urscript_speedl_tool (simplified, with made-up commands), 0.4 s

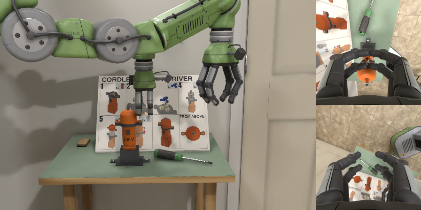R 165 168 843, 0 100 0, -89 0 -45, 33, tips 18 -24 147, 18 24 147, -18 24 147, -18 -24 147. L -46 256 1014, 0 100 0, 1 0 -100, 0, tips 19 8 130, 18 -6 130, -18 -10 132, -18 9 131. Base. Camera 418, 0 21 98, 100 1 0

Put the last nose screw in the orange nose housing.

right: speedl(in_tool([0.000, 0.000, 0.000, 0.00, 0.00, 0.00]), a=5)
right: rq_move(189)
right: set_thumb([0.000, 0.000, 0.000])
right: set_index([0.000, 0.000, 0.000])
right: set_middle([0.000, 0.000, 0.000])
right: set_ring([0.000, 0.000, 0.000])
left: speedl(in_tool([-0.002, -0.006, 0.016, 0.00, -0.03, -0.02]), a=5)
left: rq_move(255)
left: set_thumb([0.000, 0.000, 0.000])
left: set_index([0.000, 0.000, 0.000])
left: set_middle([0.000, 0.000, 0.000])
left: set_ring([0.000, 0.000, 0.000])
set_base([0.000, 0.000, 0.000])
